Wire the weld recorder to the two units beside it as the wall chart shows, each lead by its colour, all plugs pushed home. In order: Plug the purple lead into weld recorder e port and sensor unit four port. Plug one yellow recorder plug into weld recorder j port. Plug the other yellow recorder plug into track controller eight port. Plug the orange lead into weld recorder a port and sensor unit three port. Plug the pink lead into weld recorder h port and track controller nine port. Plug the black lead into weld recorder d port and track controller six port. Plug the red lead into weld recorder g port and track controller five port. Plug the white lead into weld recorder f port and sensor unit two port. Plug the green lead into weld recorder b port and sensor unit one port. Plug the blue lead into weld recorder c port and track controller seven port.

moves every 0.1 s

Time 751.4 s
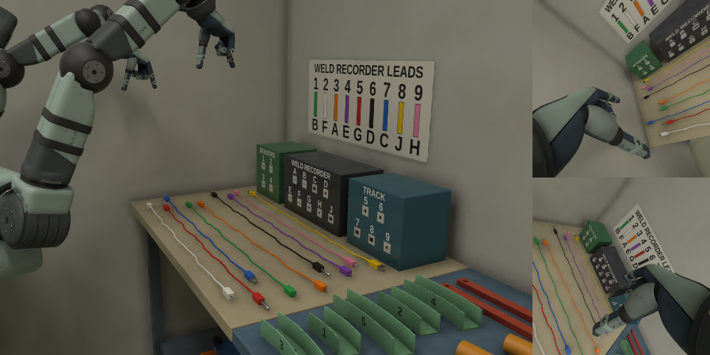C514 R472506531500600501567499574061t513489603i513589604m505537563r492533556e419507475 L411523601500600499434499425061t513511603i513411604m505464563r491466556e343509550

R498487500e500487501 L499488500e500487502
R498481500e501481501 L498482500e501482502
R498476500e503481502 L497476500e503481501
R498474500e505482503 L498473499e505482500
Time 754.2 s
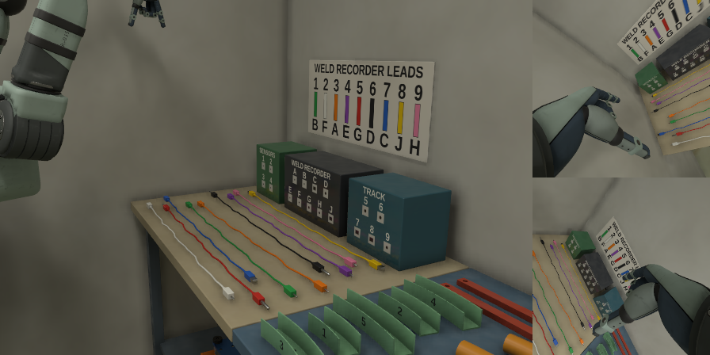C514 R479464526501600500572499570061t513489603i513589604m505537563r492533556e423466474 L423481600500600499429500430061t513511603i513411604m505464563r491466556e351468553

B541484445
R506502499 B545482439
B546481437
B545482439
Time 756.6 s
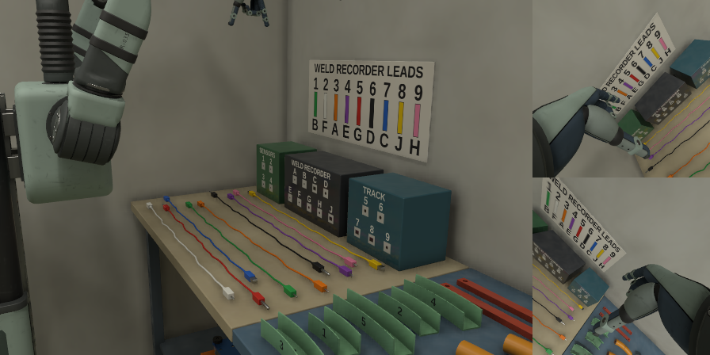C514 R527474505495599511589500546061t513489603i513589604m505537563r492533556e451467463 L489482580499600499410499456061t513511603i513411604m505464563r491466556e406468559

R530547544510501505500e515508514
R534559543509503503500e517510516
R535571539506506501500e518511518
R533584532502508500500e519513519
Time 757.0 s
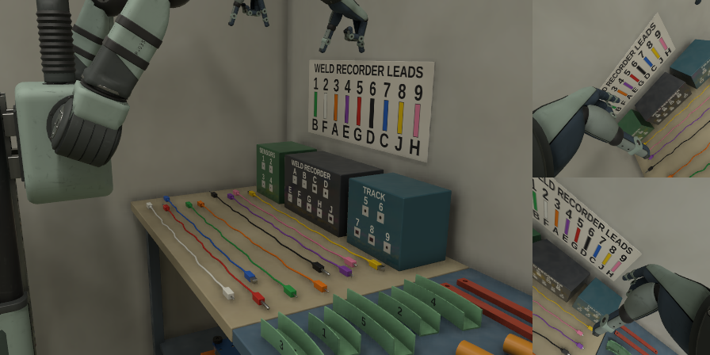C514 R543502523491597522591499541061t513489603i513589604m505537563r492533556e458471470 L489482580499600499410499456061t513511603i513411604m505464563r491466556e406468558

R527594521496509498500e519515520
R519601508490510495500e518517520
R508601495484508493500e517518520
R499595483478506491500e516518519
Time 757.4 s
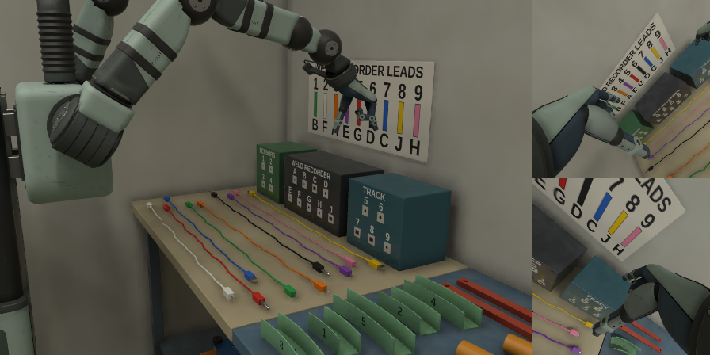C514 R551541525498600509595499531061t513489603i513589604m505537563r492533556e466477478 L489482580499600499410499456061t513511603i513411604m505464563r491466556e406468558

R491583474474503490500e515519519
R486569470473499489500e513519518
R483554470473495490500e511518517
R482540472474493491500e510516515
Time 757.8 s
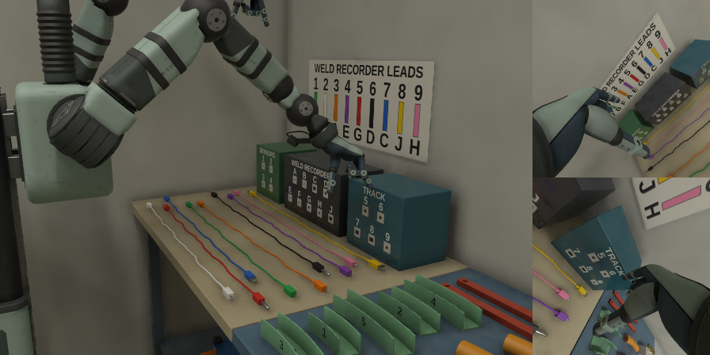C514 R546574510515593465594497533061t513489603i513589604m505537563r492533556e471485485 L489482580499600499410499456061t513511603i513411604m505464563r491466556e406468558

R484528476477492492500e508515513
R486519482480492493500e507513511
R489512487485493495500e505511509
R492506492490496497500e503507506
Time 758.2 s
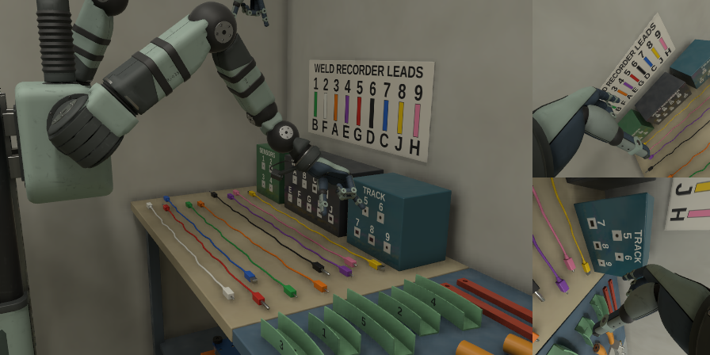C514 R541581502528578444590500544061t513489603i513589604m505537563r492533556e473489489 L489482580499600499410499456061t513511603i513411604m505464563r491466556e406467559

R495503496495498499500
hold
hold
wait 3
R498498500
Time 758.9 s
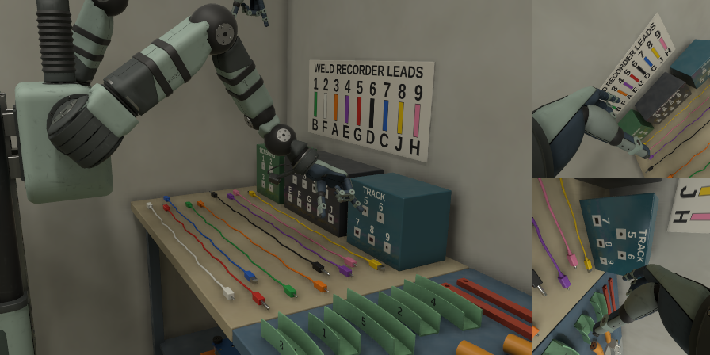C514 R541582501529577443589500545061t513489603i513589604m505537563r492533556e474490490 L489482580499600499410499456061t513511603i513411604m505464563r491466556e406468558

hold
hold
hold
R499501500t500503501i500497501 L496510508503500501500t500497501i500503501
R499503500t500506501i500494501 L494522517506500503500t500494501i500506501
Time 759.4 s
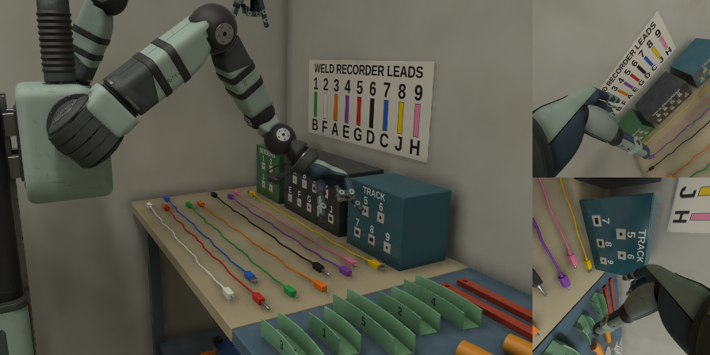C514 R541582501529577443589500545060t513490603i513588604m505537563r492533556e474490490 L488484582499600501410499456060t513510603i513412604m505464563r491466556e405467559

R499505501t500509501i500491501 L491533524507500504500t500491501i500509501
R500505501t500511500i500490500 L491541527508500504500t500489500i500510500
R500506501t500511500i500490500 L491544527508500503500t500489500i500510500
R500507500500500499500t500511500i500490500 L491545526507500503500t500489500i500510500
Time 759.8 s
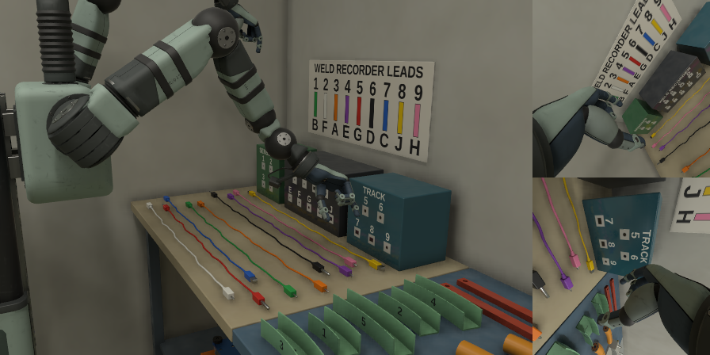C514 R541584502528577443589500545041t513502604i513576605m505537563r492533556e475492491 L485501593493599513410499456041t513498604i513424605m505464563r491466556e398465570

R500508500t500511500 L491546524507500503500t500489500
R500508500t500505500i500494500 L492547524507500503500t500495500i500506500
R501509500t500503500i500495500 L492547524507500503500t500497500i500505500
R501510500t500503500i500496500 L492546524507500504500t500497500i500504500
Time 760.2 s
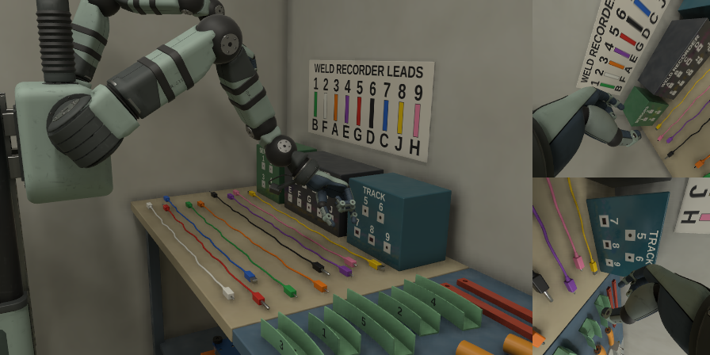C514 R542588502529577443589500545028t513511605i513567605m505537563r492533556e476495492 L482521604488597523410500456028t513489605i513433605m505464563r491466556e396467579

R500511500t500502500i500497500 L492546524507500504500t500498500i500503500r500500499
R501511500t501516497i501484497m500500498r500501498 L492547524507500503500t501484497i501516497m500500498r500500498
R501511500t500501500i500499500m500500499r500501500 L491546524507500503500t500499500i500501500m500500499r500500499
R500511500 L491546524506500503500
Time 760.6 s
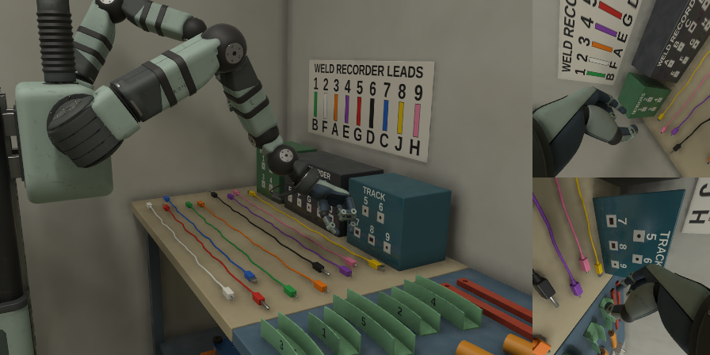C514 R542593502529576443589500545014t513520603i514557604m505537561r491534554e478499494 L478542616483593533410499455014t513480603i514443604m505464561r491466555e400471586

R499511500m500500501r500500501 L492546524506500503500m500500501r500500501e518517517
R499511500 L492547524507500503500e521519516
R500511500 L492547524507500503500e523520514
R500510500 L492546524507500503500e524523513
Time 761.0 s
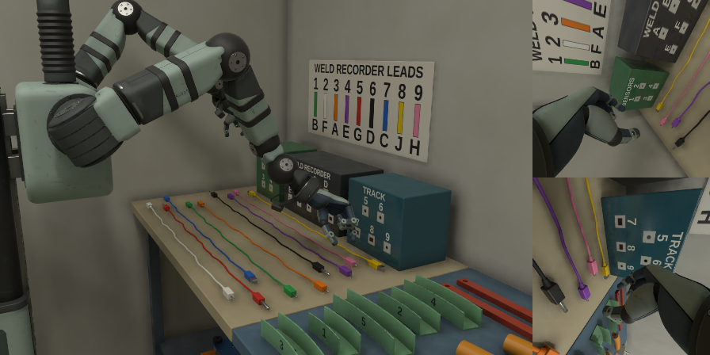C514 R543598502529576443589500545023t513514604i513564605m505536562r491534555e480503495 L475560625479589541411499455023t513486604i513436605m505464562r491466555e408478592

R499510499 L492546524507500503500
R499509499 L492546523507500503500
R499508499 L493546522507500502500
R499507499 L493546522506500502500
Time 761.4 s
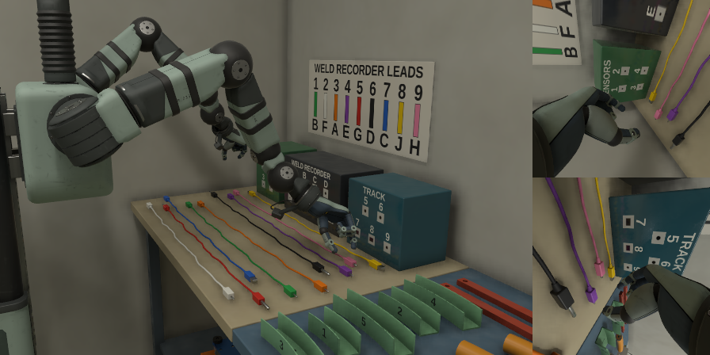C514 R543603502529576443589500545023t513514605i513564605m505537562r491534555e481506496 L472584638474582550411500455024t513486604i513436605m505464562r491466556e418490597

R499506499 L493545520506500502500
R499505499 L494542516505500502500
R499505499 L495537512504500502500
R499504499 L496529509503501501500
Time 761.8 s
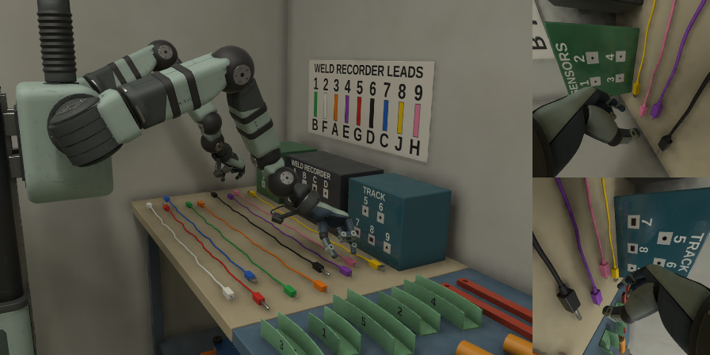C514 R543606503529576443589500545023t513514605i513564605m505537562r491534555e481509497 L469602646471577556411500455024t513486604i513436605m505464562r491466556e427504600

L498515504
L498504501501500500500
hold
hold
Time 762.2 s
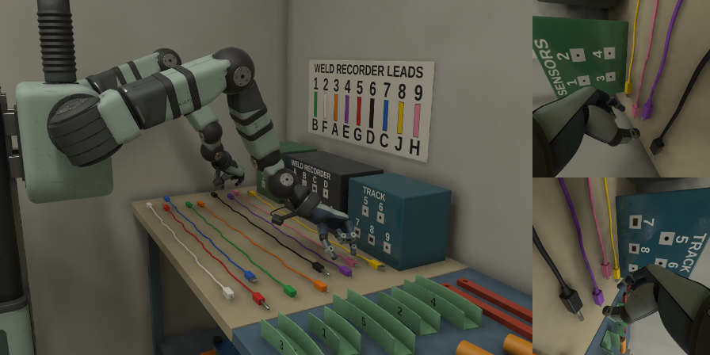C514 R543606502529576443589500545023t513514605i513564605m505537562r491534555e482509497 L469607647471576558411500455024t513486604i513436605m505464562r491466556e428508600

R499500499 L500498499
hold
R499500499
R499500498
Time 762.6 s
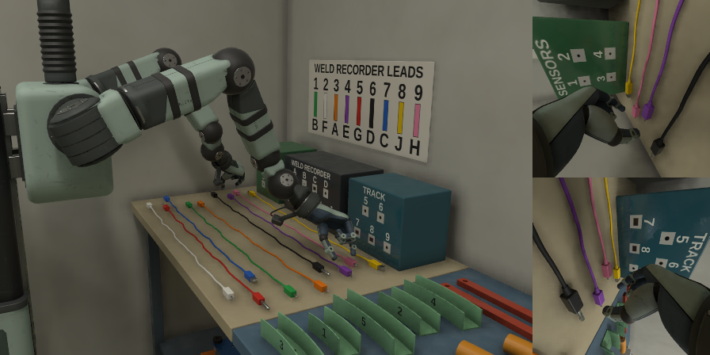C514 R543606502529576443589500545023t513514605i513564605m505537562r491534555e482509497 L469606647471576558411500455024t513486604i513436605m505464562r491466556e429508600

hold
hold
hold
R501507495500500499500t500505500i500497500 L500510497499500500500t500496500i500503500
R502514490499501498500t500506500i500496500 L500520495t500494500i500504500
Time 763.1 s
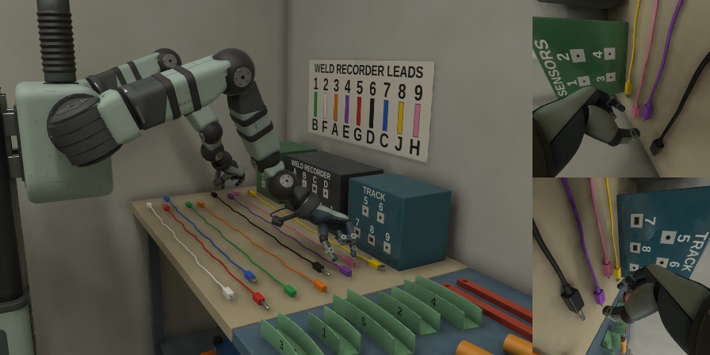C514 R543608501530576442589499545022t513515605i513564605m505537562r491534555e482510497 L469608647471577557411500455023t513485605i513436605m505464562r491466556e429509600

R502517492i500496500 L500523495i500504500e507522502
R500516497500500499500t500505500i500496500 L500520497t500495500i500504500
R499510499t500504500i500496500 L499511499t500496500i500504500
Rt500504500i500496500 L499503499t500496500i500504500
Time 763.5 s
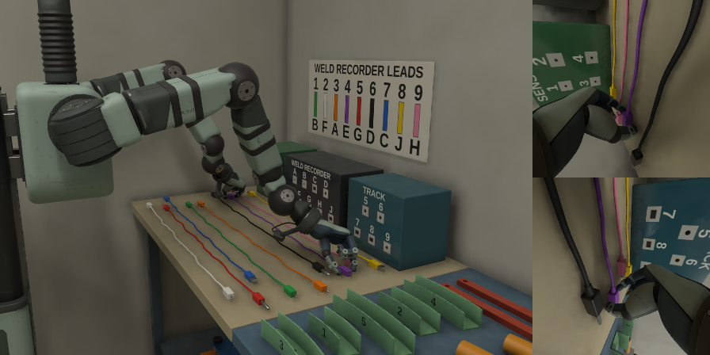C514 R544614500531575442589498545013t512521605i513559605m505537562r491534555e483516498 L469616646471577557411500455014t512479605i513441605m505464562r491466556e431516601

Rt500504500i499496500 Lt500496500i499504500
Rt500504500i499496500 Lt501496500i500505500
Rt500504500i500495500 Lt500495500i500505500
Rt500505500i500495500 Lt501495500i501506500
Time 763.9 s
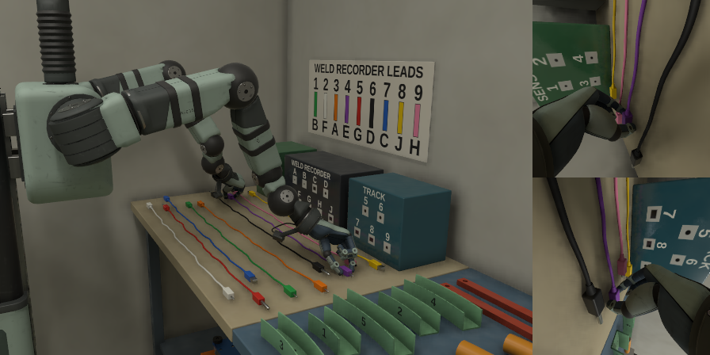C514 R544614499531575442589498545007t512526605i513554605m505537562r491534555e484517498 L469616646471577557411500455008t512475605i512445606m505464562r491466556e431516601

Rt501505500i501495500 Lt501495500i501506500
R500499500t501505500i501495500 Lt501495500i501507500
Rt501504499i501496499 Lt500495500i501508500
R499499500t501509497i501491497m500500498r500500498 Lt501496499i501507498
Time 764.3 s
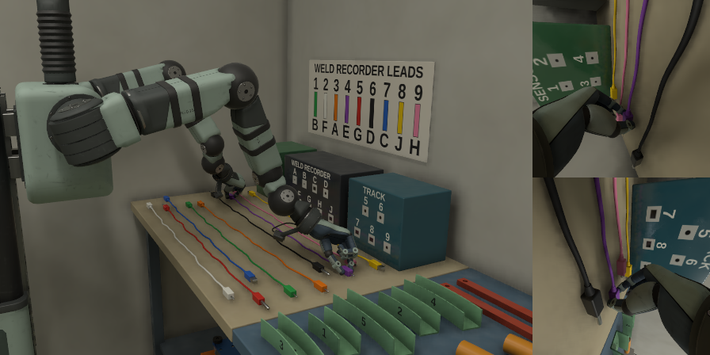C514 R544614500531575442589498545003t512528605i513551606m505537562r491534555e484516498 L470616646471577557411500455003t512471605i513447607m505464562r491466556e431516601

Rt501511496i501490496m500500497 Lt501491496i502512495m500500498r500500498
Rt501506498i501494498r500500498 Lt502486494i503516493m500500497
Rm500500497r500500498 Lt502485494r500500497
Rr500500498 Li503516494m500500497
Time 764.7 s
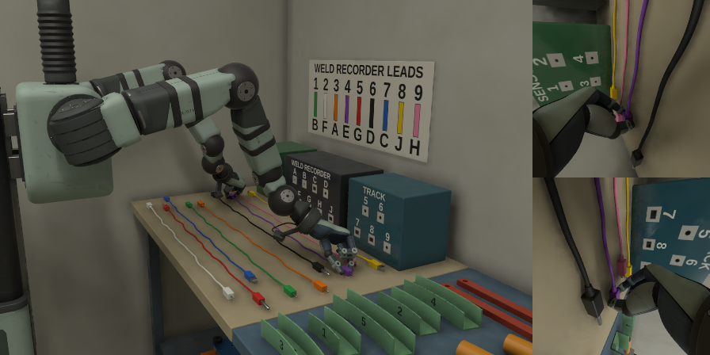C514 R544614500531575442589498545003t512528605i513551605m505537559r492534553e483516498 L470616646471577557411500455002t512471604i513449606m505463560r491466553e431516601

Rm500500497r500500498 Lr500500498
R499493501 L498494499m500500497r500500498
R498482502500499500500m500500497r500500498 L498484499499501500500
R495472509500495500500 L500471499500505500500t501488496i502514495m500500497r500500498
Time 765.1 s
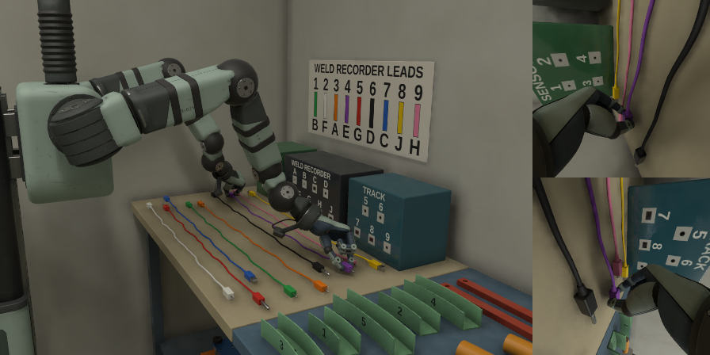C514 R544611500531575442589498545003t512528605i513551605m505537556r492534551e483513498 L469613646472577557410500456001t513470604i514449606m505463557r491466551e430513601

R490466519500490500500 L502461497500511500500t501492498i501510497r500499498
R486464529500487500500r500501499 L503461496500515500500t501494498i501508497m500500498
R483467534500485500500e485472500 L502467495500517500500m500499499r500499499
R481474537500483500500 L502476494500518500500t501493498r500499499
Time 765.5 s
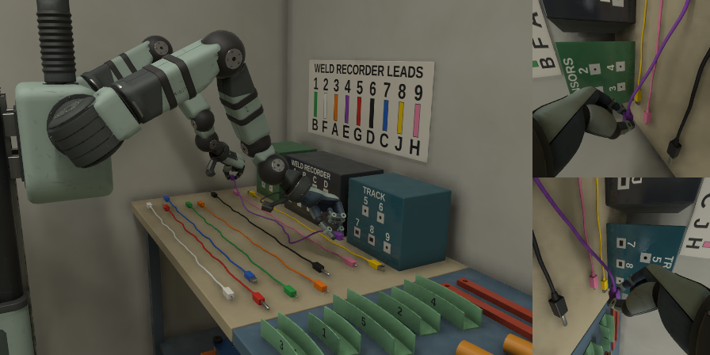C514 R539596512541575448579498561003t512528605i513551605m505537555r492535549e476500498 L471598644484577562403500475003t512472604i514450606m505463554r491465549e421498602

R479482539500482501500 L502484493500518500500t501492498i500507498
R477489541500482501500 L502490493500517500500
R475494541500482500500 L501494493500517500500e482496512
R474497541500482500500 L500497492500518500500
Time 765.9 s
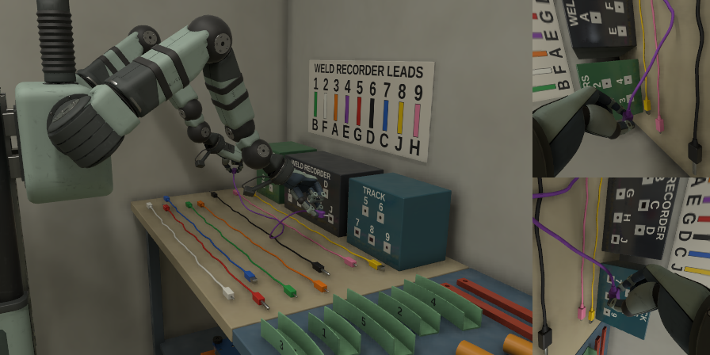C514 R530591530553575461560499580003t512528605i513551605m505537555r492535549e470494501 L473593641501577564400500502003t512471604i513449606m505462554r491465548e413493605

R473498541500482500500 L499499492500518500500
R474499540500482500500 L499499492500518500500
R475500539500482501500e497502507 L500499492500518500500
R475500540500482501500e505505500 L500499492500518500500
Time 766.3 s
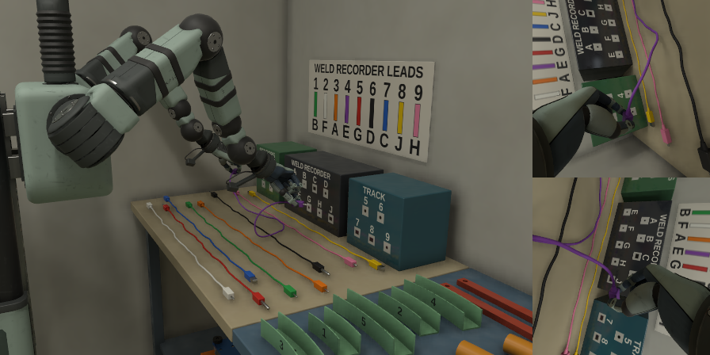C514 R519590549562575476536500593003t512528605i513551605m505537555r492535549e466493505 L473593638518577561404500529003t512471604i513449606m505462554r491465548e407493610

R475500540501482500500e505507501 L500499491500518500500
R476499540501482500500e501507505 L501499492500518500500
R475499540500482500500e505510504 L501500493500517500500
R477501540500482500500e506513505 L502501493500517500500
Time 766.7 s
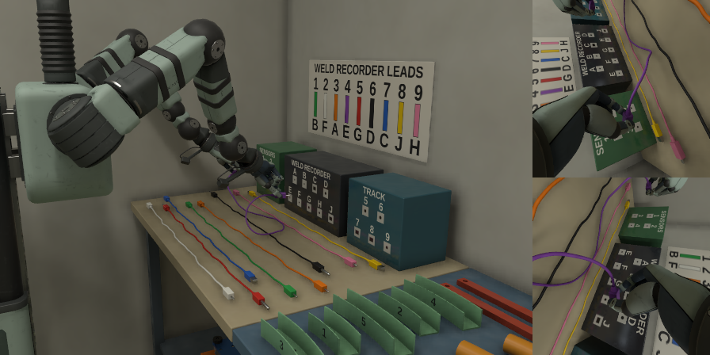C514 R508591568566575493509501600003t512528605i513551605m505537555r492535549e467496506 L475593635534577554415500553003t512471604i513449606m505462554r491465548e403495614

R480502540500482501500e504514508 L503502494500518500500
R483503540500481501500e508519507 L506504495500518500500
R487505541501482500500t501507498i501493498e508523507 L509505497500518500500
R492508540501482500500r500500499e508529509 L513508498500518500500
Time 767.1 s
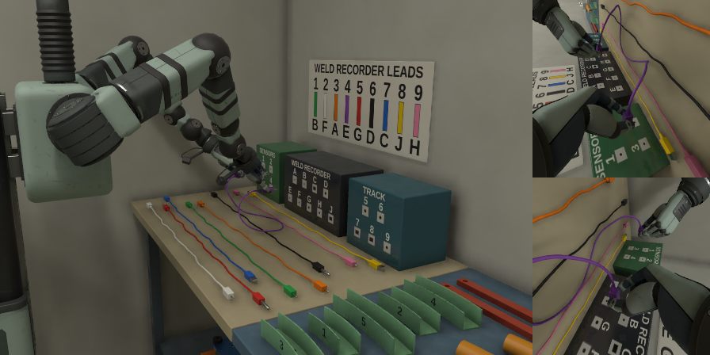C514 R501593588565575511482502598003t512528605i514551605m505537555r492535549e470503510 L478595633547577543433500574003t512471604i513449606m505462554r491465548e404500617

R496511539500482500500t501509497i501492497m500501499e509535510 L516511501500517500500
R504515534500485500500t501510497i501491497r500501498 L519516504500515500500
R512519525501489500500t501511496i501489496m500501498 L522520507499512499500
R517520517501492500500t501512496i501488496 L522521508499508499500t501491498i501510497
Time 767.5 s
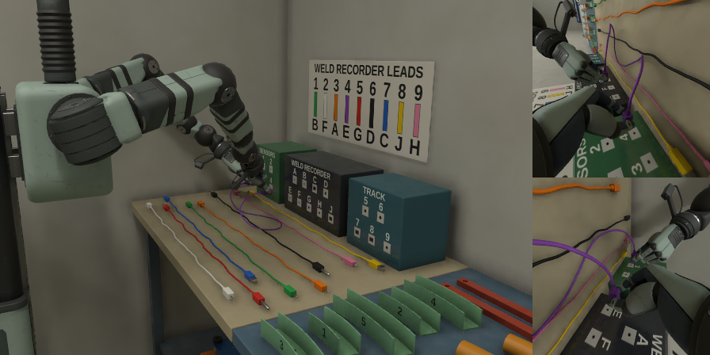C514 R502600604561576524460502592003t512529604i513550605m505538554r491536547e472519514 L487602635556577531451501587003t512471604i513449606m505462554r491465548e410514620

R518519510501495500500t501514495i502487495 L519518508500505500500t501492498
R513513505501497500500 L513511505t501493498i501508498
R505505500t502513495 L505504501
R500499498t502509497i502491497
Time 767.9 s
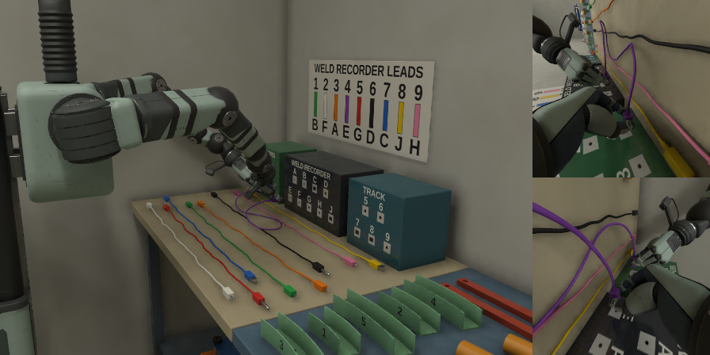C514 R508606607559576528455502590002t512529604i513550605m505538553r491536547e472529516 L493608638557577528456501590003t512471605i513449606m505462554r491465548e413525620

R499498498t502505498i501495498
Rm500499501r500500501
hold
Rt500506499
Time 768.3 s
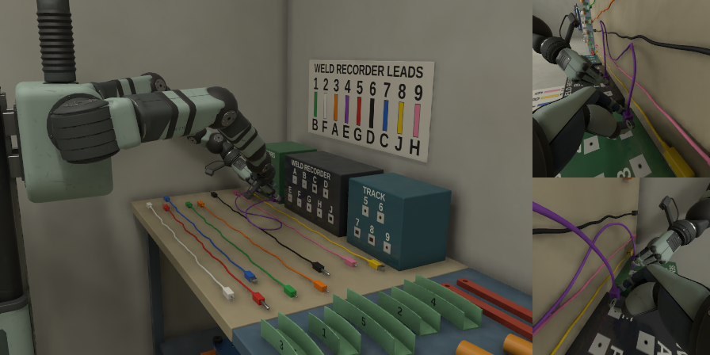C514 R508606607559576528456501590003t513528604i513551605m505537553r491536548e472529516 L492608638557577528455501589003t513471605i513449606m505462554r491465548e413525620

hold
R499498497 L499498497
R499498496
L499498497
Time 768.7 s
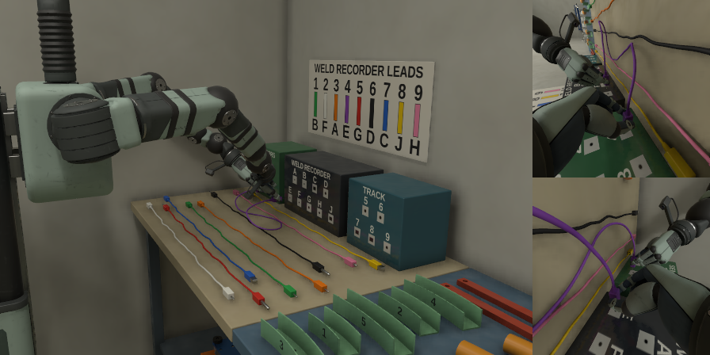C514 R508606607559576528456501590003t512528604i513551605m505537554r491536548e472529516 L493608638557577528455501589003t513471605i513449606m505462554r491465548e413525620

hold
R499499499
hold
R502500501500502500500 L500499499501501499500
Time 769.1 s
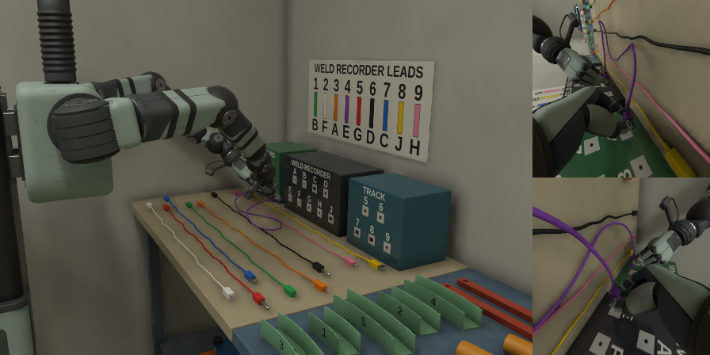C514 R508606607559576528456501590003t512528604i513551605m505537554r491536548e472529516 L493608638557577528455501589003t513471605i513449606m505462554r491465548e413524620

R505500502500503499500 L501498499
R506500503500503499500 L502498500501500498500
R506500503501503499500 L503498500
R504500502 L502498500
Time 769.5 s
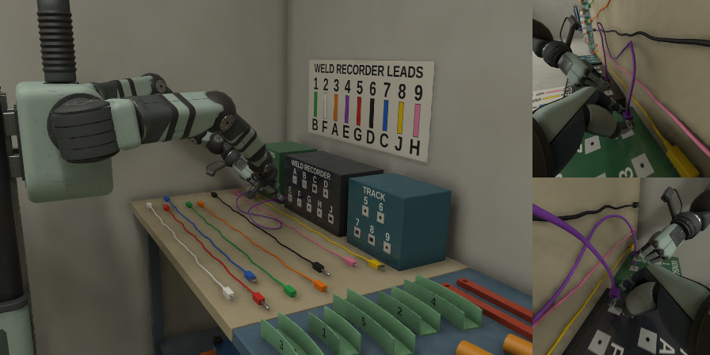C514 R511606609561575526459502591003t512528604i513551605m505537554r491536548e471532518 L493608638559575529456501590003t513471605i513449606m505462554r491465548e414525620

R503499500500501500500 L502498499
R503498500 L503498499
R503499500t502506498m500500501r500499501 L503499500
R504499499 L503499501
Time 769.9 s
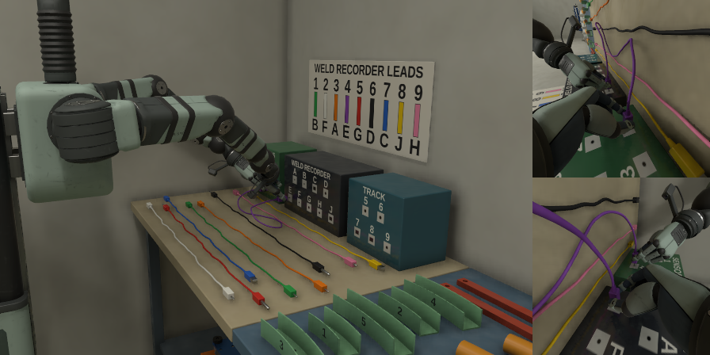C514 R512606610561575525460502592003t512528604i513551605m505537554r492536548e470534518 L495607639559575529456500590003t513471605i513449606m505462554r491465548e414527620

R504498499 L503499500
R503498498 L503498500
Rt500508498i501493498 Lt500491497i501510497
Rt500509498i501491498m500500499r500501499 Lt500490497i502511497
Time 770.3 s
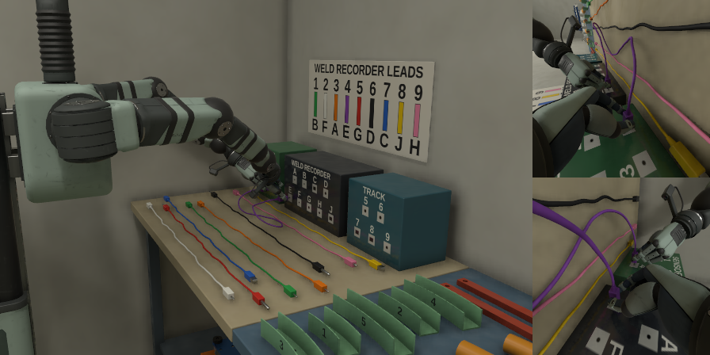C514 R513606610561575525460502592003t513528604i513551605m505537554r491535549e470535519 L496607639559576529456501590003t513471605i513449606m505462554r491465548e415528620

Rt500510497i501490497m500501499 Lt500488496i502513496m500500499r500499499
Rt500511496i501488496r500501498 Lt500487496i502514495
R502499498t501513496i502487496 Lt500486495i502515494
Rt501513495i502487495m500500499 Lt501485495i503516494m500500499
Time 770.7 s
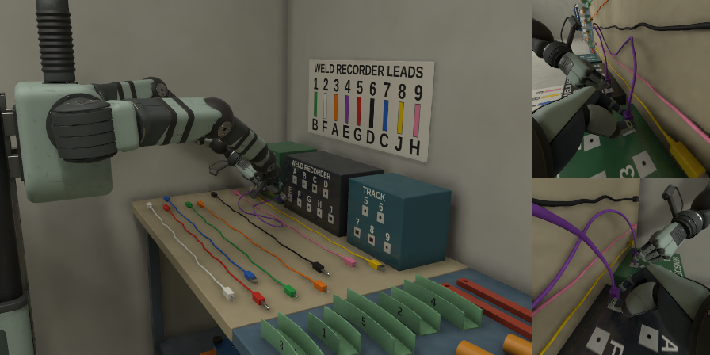C514 R513606610561575525460502592002t513529604i513550605m505538553r491536547e470535519 L496607639559576528456501590002t513471605i513450606m505462553r491464547e415528620

hold
Rt501515494i502485494 Lt501483493i503517493
R504499498t503527487i505474487m500500501r500499501 L502498500t503471486i505528486m500500501r500501500
R506498498t505537478i508465477 L504498502t505461475i508538474
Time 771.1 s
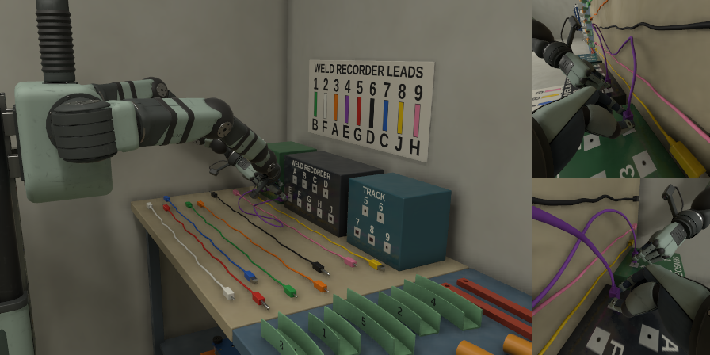C514 R513606610561575525460502592002t513529604i513550605m505538553r491536547e470536519 L496607640559576528456501590002t513470604i513450606m505462553r491464547e415528620

R508498499t505537477i508464476 L506498503i509538474
R508499499r500501500 L505499503m500500499
R509498499t506536478m500500499r500501499 L506498503t505463477i509539473r500499500
R510498499i508463475 L507498504
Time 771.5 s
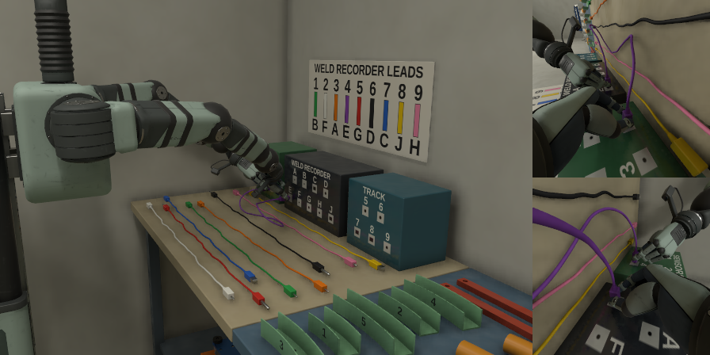C514 R515606610561575525460502591001t513531603i514550605m505538553r491536547e469538519 L497607640559576528456501590000t513468604i513449606m505462553r491464547e415531620

R511498498 L507498504
R512498498 L507498505
R512499497 L506499504
R511499496 L505499504
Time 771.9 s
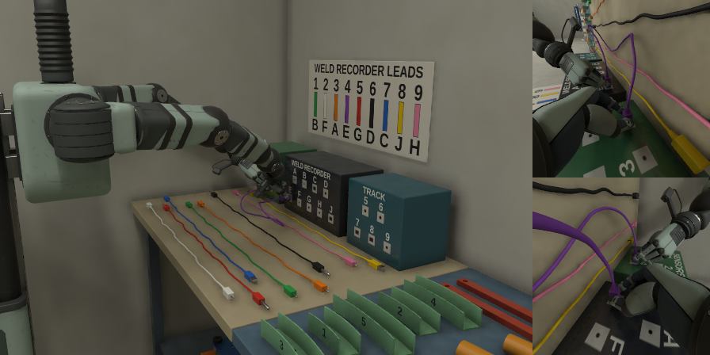C514 R516606611560576526459501591000t513531603i514551605m505538553r491536547e469540519 L498607641559576528456501590000t514468603i513448606m505462553r491464547e416533619

R509499497 L505499503
R508499499 L505499502
R507499500 L505499501
hold
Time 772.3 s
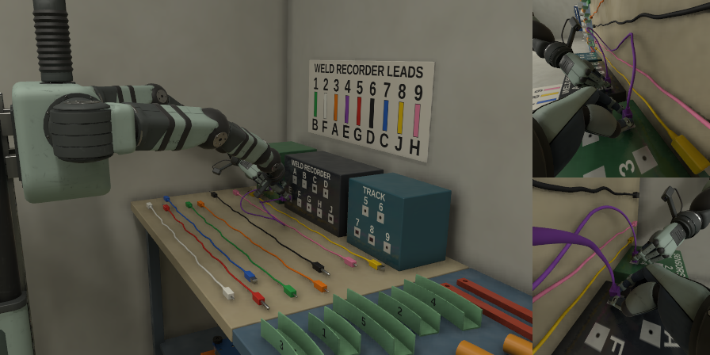C514 R516606611560575526459501591000t513532603i514551605m505538553r491536547e468541519 L498607641559576528456500590000t514468603i513448606m505462553r491464547e416533619

hold
R506499498t502522490i504475488 L504499501t502477489i505528487
R504499498t500504499i500495499 L502499500t500496499i501505499
R502499499500500500500t500499500i500501500 L500499499500500500500t500501500i500499500
